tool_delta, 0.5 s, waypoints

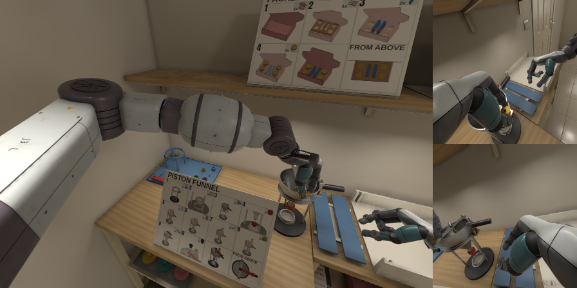R 492 520 330, -68 65 35, 46 0 89, 10, tips 21 37 153, 23 80 154, 8 54 93. L 301 427 401, 15 97 -20, -82 0 -57, 9, tips 22 -35 153, 24 -75 155, 9 -55 81. Base. Camera 696, 0 52 85, 100 0 0

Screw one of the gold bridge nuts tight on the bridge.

R499500500499499501501t500500500i500500500m500500500 L502498500485502565491t500494499i501506499m500500500 B500500500
